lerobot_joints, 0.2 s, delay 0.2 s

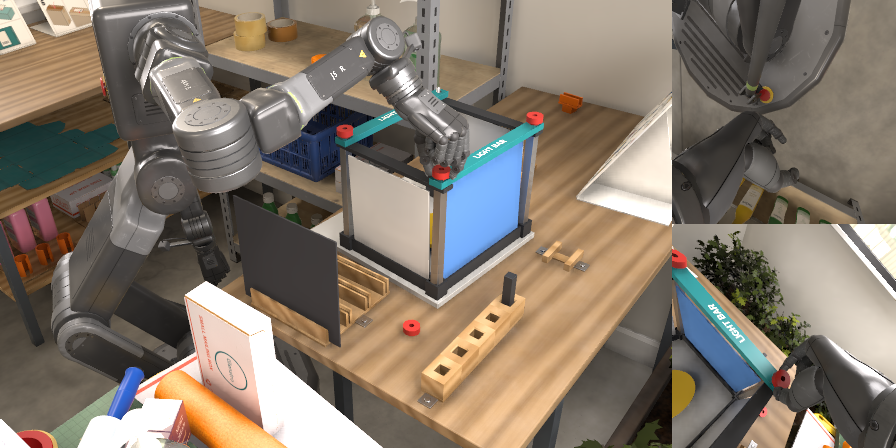R joints 62 91 -52 122 57 -89 77, 381 -483 1069, 2 -1 -100, 67 -74 3, 11, tips 12 28 124, 16 63 125, 7 45 63, -10 42 56, -22 41 51. L joints -2 16 -69 31 -25 -23 2, 55 309 388, 14 72 -68, -8 69 72, 27, tips 15 -17 124, 15 -76 126, 7 -44 74, -10 -40 66, -21 -39 59. Torso joints 335. Base. Camera -69 -1364 1629, 24 79 -56, 95 -32 -5
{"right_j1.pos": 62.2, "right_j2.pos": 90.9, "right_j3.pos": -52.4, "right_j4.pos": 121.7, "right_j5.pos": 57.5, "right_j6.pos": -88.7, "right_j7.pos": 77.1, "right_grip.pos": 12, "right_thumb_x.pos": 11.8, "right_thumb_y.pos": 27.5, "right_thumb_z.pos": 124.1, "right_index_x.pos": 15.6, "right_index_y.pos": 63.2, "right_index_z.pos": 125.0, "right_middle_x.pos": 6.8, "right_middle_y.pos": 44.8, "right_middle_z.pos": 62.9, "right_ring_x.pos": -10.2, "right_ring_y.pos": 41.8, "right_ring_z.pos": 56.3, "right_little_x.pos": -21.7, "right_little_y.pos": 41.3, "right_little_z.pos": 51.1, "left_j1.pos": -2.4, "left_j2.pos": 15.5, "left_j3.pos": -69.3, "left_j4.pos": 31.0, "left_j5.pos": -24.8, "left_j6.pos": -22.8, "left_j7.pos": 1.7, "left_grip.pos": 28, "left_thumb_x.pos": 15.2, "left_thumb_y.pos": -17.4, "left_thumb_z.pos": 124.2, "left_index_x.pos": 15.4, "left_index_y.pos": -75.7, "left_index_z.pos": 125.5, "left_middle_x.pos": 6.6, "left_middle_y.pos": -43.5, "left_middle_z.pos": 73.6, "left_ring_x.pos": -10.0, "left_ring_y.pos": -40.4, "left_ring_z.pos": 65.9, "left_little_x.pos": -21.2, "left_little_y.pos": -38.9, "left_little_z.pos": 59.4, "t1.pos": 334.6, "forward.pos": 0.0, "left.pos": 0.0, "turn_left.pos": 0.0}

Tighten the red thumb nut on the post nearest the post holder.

{"right_j1.pos": 62.6, "right_j2.pos": 86.2, "right_j3.pos": -51.5, "right_j4.pos": 120.9, "right_j5.pos": 54.7, "right_j6.pos": -98.8, "right_j7.pos": 86.1, "right_grip.pos": 0, "right_thumb_x.pos": 22.0, "right_thumb_y.pos": 64.6, "right_thumb_z.pos": 108.1, "right_index_x.pos": 21.3, "right_index_y.pos": 31.6, "right_index_z.pos": 109.2, "right_middle_x.pos": 6.8, "right_middle_y.pos": 44.9, "right_middle_z.pos": 62.9, "right_ring_x.pos": -10.1, "right_ring_y.pos": 43.3, "right_ring_z.pos": 55.6, "right_little_x.pos": -21.3, "right_little_y.pos": 41.3, "right_little_z.pos": 50.9, "left_j1.pos": -2.4, "left_j2.pos": 15.5, "left_j3.pos": -69.3, "left_j4.pos": 30.9, "left_j5.pos": -24.8, "left_j6.pos": -22.8, "left_j7.pos": 1.7, "left_grip.pos": 28, "left_thumb_x.pos": 15.3, "left_thumb_y.pos": -17.2, "left_thumb_z.pos": 124.2, "left_index_x.pos": 14.9, "left_index_y.pos": -75.0, "left_index_z.pos": 125.8, "left_middle_x.pos": 6.6, "left_middle_y.pos": -43.5, "left_middle_z.pos": 73.7, "left_ring_x.pos": -10.0, "left_ring_y.pos": -40.4, "left_ring_z.pos": 65.1, "left_little_x.pos": -20.9, "left_little_y.pos": -38.9, "left_little_z.pos": 59.5, "t1.pos": 334.6, "forward.pos": 0.0, "left.pos": 0.0, "turn_left.pos": 0.0}
